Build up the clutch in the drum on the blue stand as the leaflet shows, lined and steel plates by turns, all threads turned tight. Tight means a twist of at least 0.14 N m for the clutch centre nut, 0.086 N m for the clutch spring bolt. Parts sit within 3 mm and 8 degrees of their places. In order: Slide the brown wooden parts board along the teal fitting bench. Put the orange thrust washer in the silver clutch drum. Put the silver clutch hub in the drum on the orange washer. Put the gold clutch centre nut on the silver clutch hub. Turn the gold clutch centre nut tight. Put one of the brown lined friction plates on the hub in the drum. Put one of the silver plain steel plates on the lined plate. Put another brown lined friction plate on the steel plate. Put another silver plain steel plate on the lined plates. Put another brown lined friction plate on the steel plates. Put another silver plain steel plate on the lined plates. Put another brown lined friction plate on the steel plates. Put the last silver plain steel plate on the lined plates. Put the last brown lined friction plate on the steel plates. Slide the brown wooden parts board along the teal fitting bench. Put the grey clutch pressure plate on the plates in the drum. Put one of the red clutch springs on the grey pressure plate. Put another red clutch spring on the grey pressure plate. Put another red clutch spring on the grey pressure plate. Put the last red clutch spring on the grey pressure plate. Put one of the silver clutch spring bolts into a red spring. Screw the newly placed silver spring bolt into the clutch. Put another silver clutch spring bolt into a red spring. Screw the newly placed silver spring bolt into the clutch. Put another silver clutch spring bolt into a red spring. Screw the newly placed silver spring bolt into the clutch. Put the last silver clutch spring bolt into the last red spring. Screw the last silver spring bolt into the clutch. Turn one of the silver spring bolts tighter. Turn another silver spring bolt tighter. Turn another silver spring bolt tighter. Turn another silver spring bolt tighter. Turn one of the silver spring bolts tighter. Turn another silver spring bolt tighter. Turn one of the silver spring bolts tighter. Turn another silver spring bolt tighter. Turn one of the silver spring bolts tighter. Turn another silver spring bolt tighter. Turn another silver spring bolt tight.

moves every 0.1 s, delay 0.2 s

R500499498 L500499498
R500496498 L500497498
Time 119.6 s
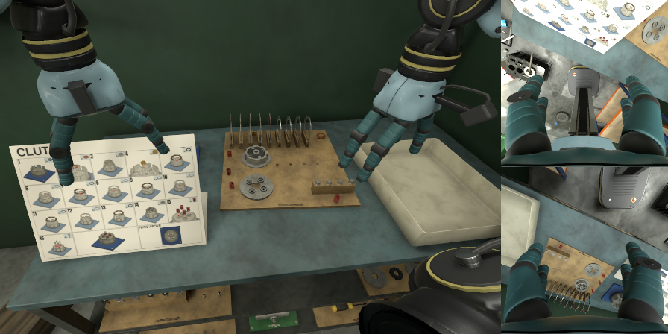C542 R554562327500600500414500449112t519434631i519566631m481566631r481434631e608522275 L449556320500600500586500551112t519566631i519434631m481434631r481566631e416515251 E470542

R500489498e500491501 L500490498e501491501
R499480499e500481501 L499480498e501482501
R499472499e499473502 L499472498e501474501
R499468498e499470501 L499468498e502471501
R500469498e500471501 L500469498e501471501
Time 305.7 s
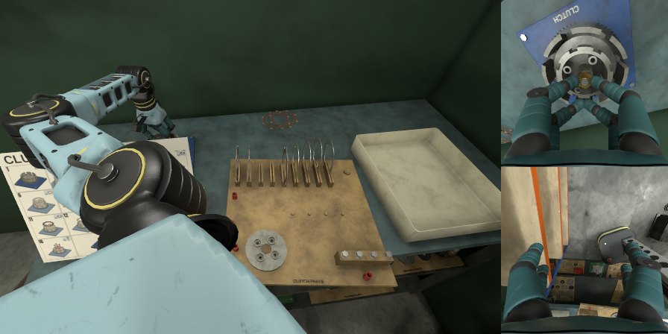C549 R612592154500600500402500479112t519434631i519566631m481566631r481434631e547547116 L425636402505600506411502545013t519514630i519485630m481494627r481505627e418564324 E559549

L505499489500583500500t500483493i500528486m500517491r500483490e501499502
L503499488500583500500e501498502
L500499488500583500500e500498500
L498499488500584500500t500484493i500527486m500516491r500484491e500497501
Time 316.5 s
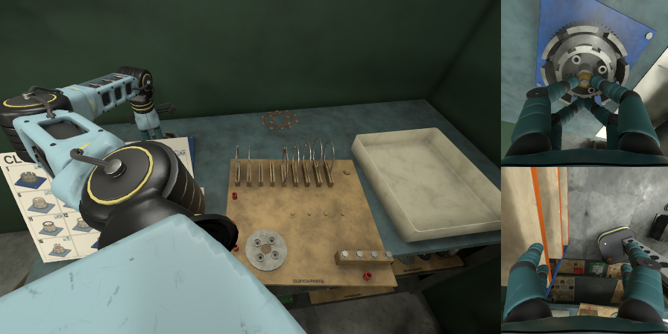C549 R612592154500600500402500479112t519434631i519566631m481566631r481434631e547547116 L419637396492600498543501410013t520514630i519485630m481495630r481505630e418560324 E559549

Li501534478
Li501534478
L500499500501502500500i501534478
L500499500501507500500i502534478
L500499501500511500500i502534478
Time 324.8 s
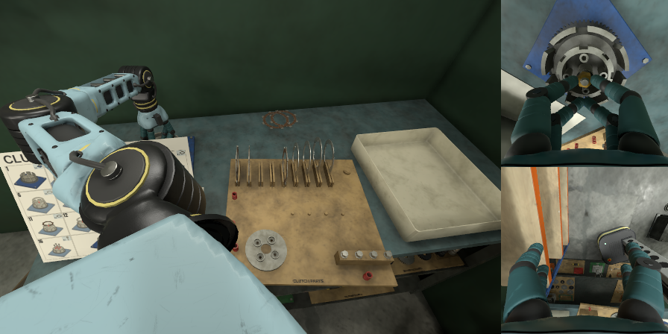C549 R612592154500600500402500479112t519434631i519566631m481566631r481434631e547547116 L426636395505600493567502575017t520517630i519483631m481492631r481506631e418562325 E559549

L500497500t499509501r500514500
L500488500t499503501i500498500m500490500e498500496
L500477500t499498500i500501500e497498496
L500462499e495495494
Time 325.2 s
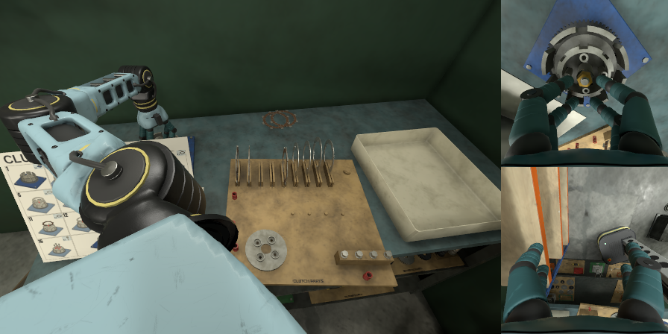C549 R612592154500600500402500479112t519434631i519566631m481566631r481434631e547547116 L426635395505600493567502574033t519525631i519476631m481481631r481519631e418562324 E559549

L500452499
L500452499
L501459499
L501473499
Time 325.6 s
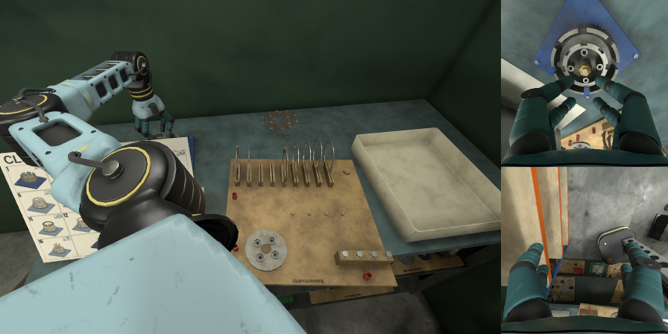C549 R612592154500600500402500479112t519434631i519566631m481566631r481434631e547547116 L426623395505600494567501574028t519522631i519478631m481479631r481521631e417560322 E559549

L501485500500501500500
L500494500
hold
L500499500500500500500
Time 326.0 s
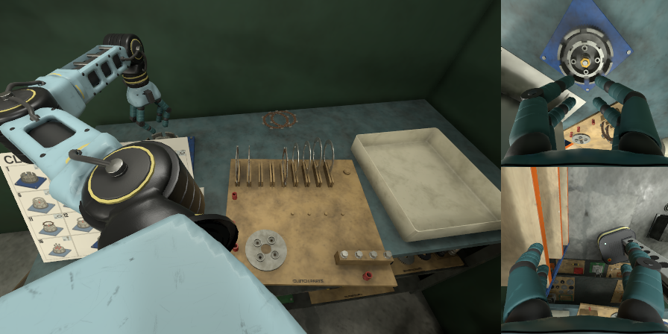C549 R612592154500600500402500479112t519434631i519566631m481566631r481434631e547547116 L426616395505600494567501574027t519522631i519478631m481479631r481521631e416558322 E559549

hold
B501500499
B505500489
B513500471
B521500454
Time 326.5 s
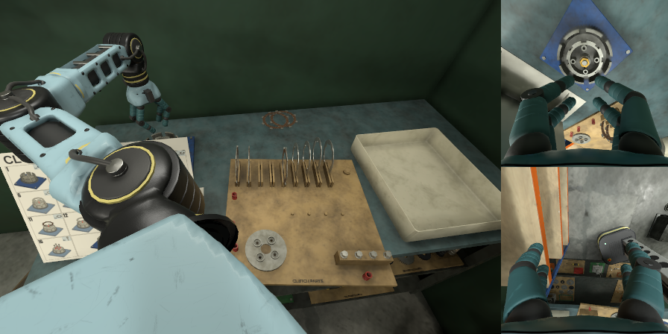C549 R612592154500600500402500479112t519434631i519566631m481566631r481434631e548547117 L426616395505600494567501574027t519522631i519478631m481479631r481521631e417558322 E559549

B525500446
B524500449
B519500461
B510500479
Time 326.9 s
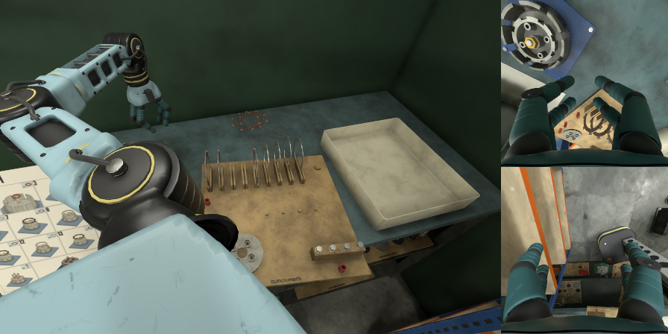C549 R612592154500600499402499479112t519434631i519566631m481566631r481434631e546547116 L426616395505600494567502574027t519522631i519478631m481479631r481521631e416558322 E559549

hold
hold
hold
hold
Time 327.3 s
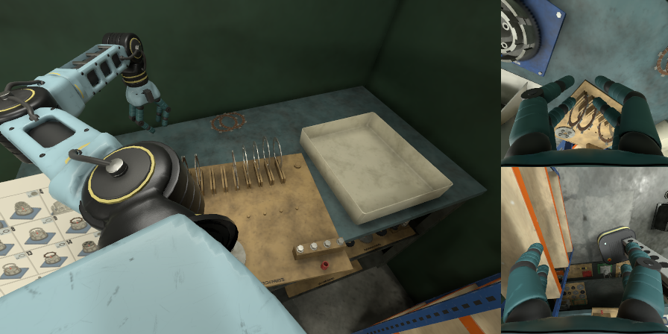C549 R612592154500600500402500479112t519434631i519566631m481566631r481434631e547547117 L426616395505600494567501574027t519522631i519478631m481479631r481521631e416558322 E559549

hold
hold
hold
hold
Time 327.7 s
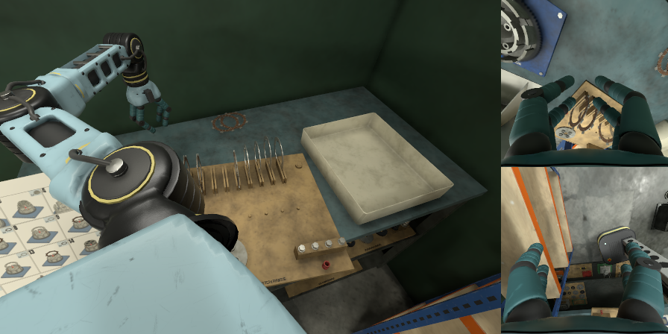C549 R612592154500600500402500479112t519434631i519566631m481566631r481434631e547547116 L426616395505600494567501574027t519522631i519478631m481479631r481521631e416558322 E559549

L506504508504505501500
L514510518509510503500
L524518531515517506500
L531524541520523508500
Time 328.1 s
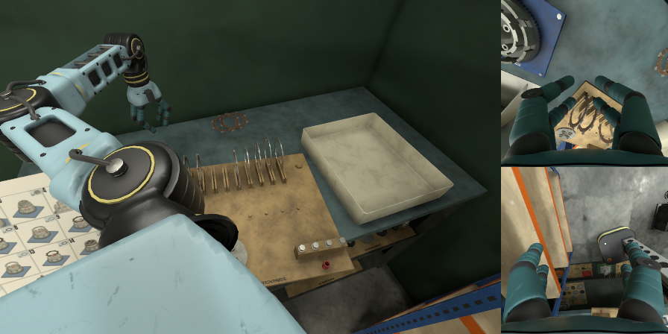C549 R612592154500600500402500479112t519434631i519566631m481566631r481434631e547547117 L427617397504600497570500571027t519522631i519478631m481479631r481521631e417558323 E559549

L537528548523527511500e513504516
L540530553525529513500
L542531555526530516500
L542531555526530518500
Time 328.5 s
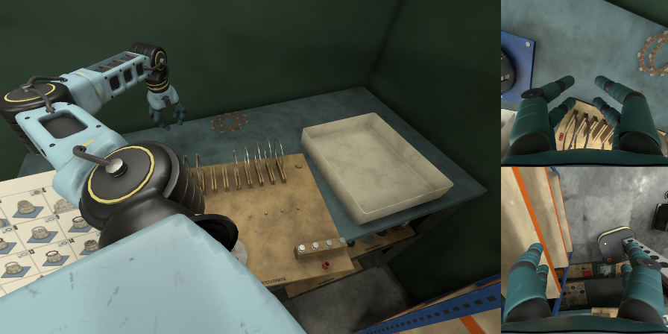C549 R612592154500600500402500479112t519434631i519566631m481566631r481434631e547547116 L437625411495598518586495551027t519522631i519478631m481479631r481521631e421559328 E559549

L542532556525530521500
L542531556524529522500
L541530555523527524500
L540529551521525524500e568505536
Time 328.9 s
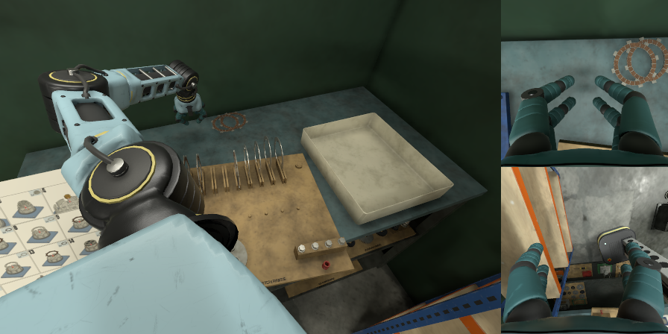C549 R612592154500600500402500479112t519434631i519566631m481566631r481434631e547547116 L449635429485588545597505522027t519522631i519478631m481479631r481521631e432557339 E559549

L535525542517521521500e562514528
L528522531513516517500
L519516518508510510500
hold
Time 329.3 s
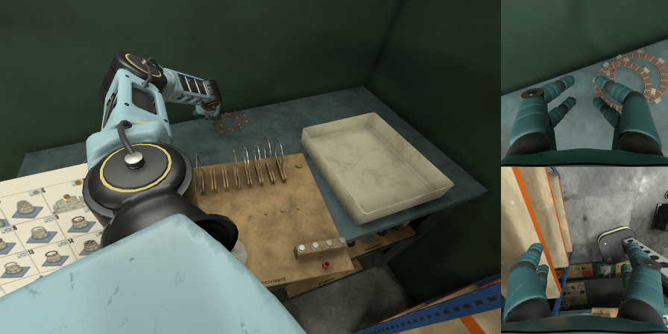C549 R612592154500600500402500479112t519434631i519566631m481566631r481434631e546547116 L459643444478573565596526502027t519522631i519478631m481479631r481521631e450559349 E559549

hold
hold
hold
hold
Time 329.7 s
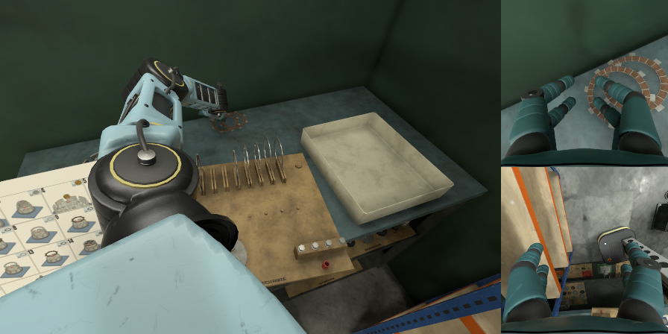C549 R612592154500600500402500479112t519434631i519566631m481566631r481434631e547547116 L462645447478570568595530499027t519522631i519478631m481479631r481521631e455561350 E559549

hold
L499501501
L499503502
L499504503
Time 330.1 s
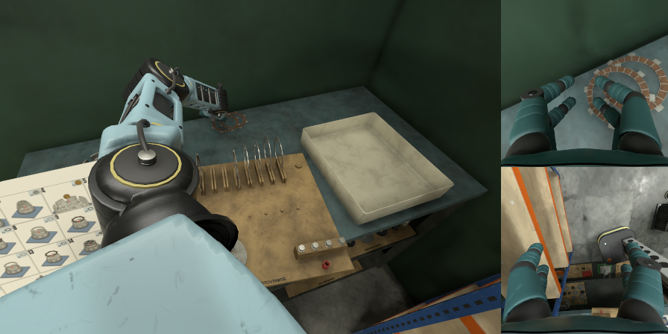C549 R612592154500600500402500479112t519434631i519566631m481566631r481434631e547547116 L462645447478570568595530499027t519522631i519478631m481479631r481521631e455561350 E559549

L499505504
L499506504
L499506504
L498506504501500501500
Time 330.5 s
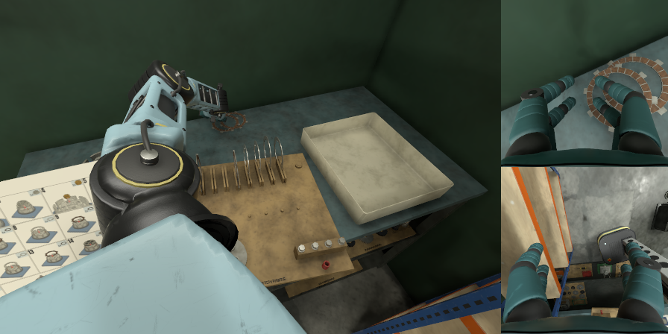C549 R612592154500600500402500479112t519434631i519566631m481566631r481434631e547547116 L462647448478570568595530499027t519522631i519478631m481479631r481521631e458563351 E559549

L498506504
L498505504
L499505503
L499505502
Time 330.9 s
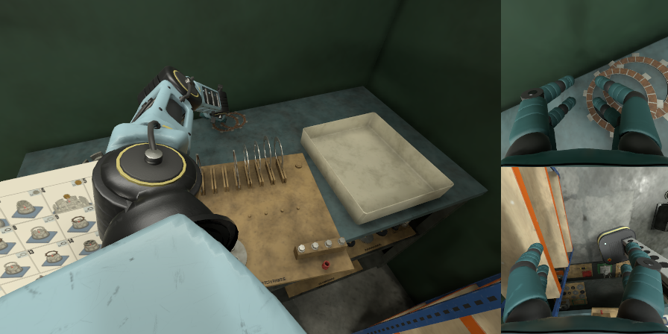C549 R612592154500600500402500479112t519434631i519566631m481566631r481434631e547547116 L461649450478569569595531499027t519522631i519478631m481479631r481521631e461566351 E559549

L500506501
L500505500
L500506499
L499505499
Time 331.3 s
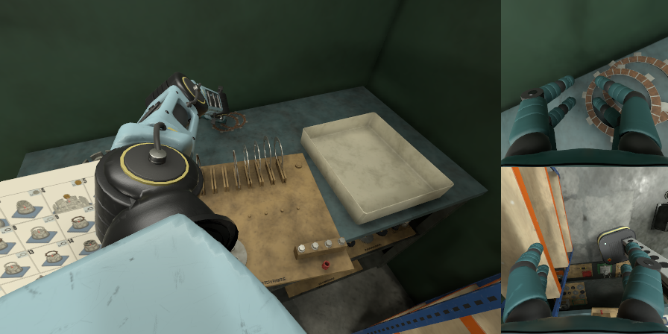C549 R612592154500600500402500479112t519434631i519566631m481566631r481434631e547547116 L461651450478569569595531499027t519522631i519478631m481479631r481521631e464569350 E559549

L499506499
L499505500
L500499499r500501500
hold
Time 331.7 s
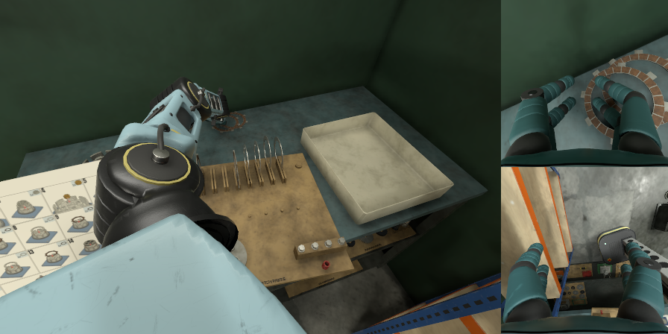C549 R612592154500600500402500479112t519434631i519566631m481566631r481434631e546547116 L461652451478569569595531499027t519522631i519478631m481479631r481520631e465571350 E559549

hold
Lr500503500
hold
Lr500503501
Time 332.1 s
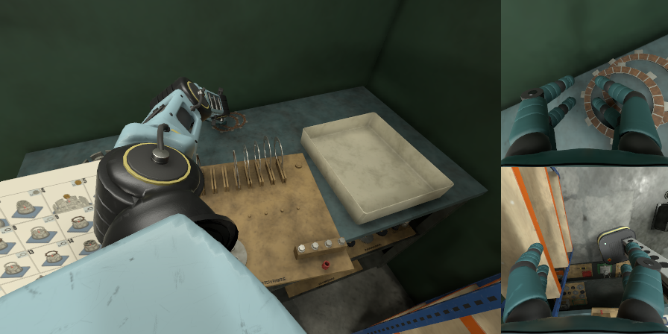C549 R612592154500600500402500479112t519434631i519566631m481566631r481434631e547547116 L461652450478569569595531499027t519522631i519478631m481479631r481522631e465570350 E559549

L499499499
L497499497
L495500494
L493501491r500501500
L491501489499500499500
L489501486498501499500
